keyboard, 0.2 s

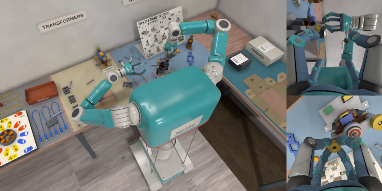R 192 971 955, -1 100 -1, -70 0 71, 18, tips 0 -15 122, 16 0 122, 0 17 122, -16 0 122. L 0 924 834, 85 1 53, -37 -71 60, 76, tips 0 44 123, 45 0 123, 0 -45 123, -45 0 123. Base. Camera 1128, 1 84 54, 100 -1 0

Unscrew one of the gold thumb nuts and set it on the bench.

R> d1 w1 q24 x15
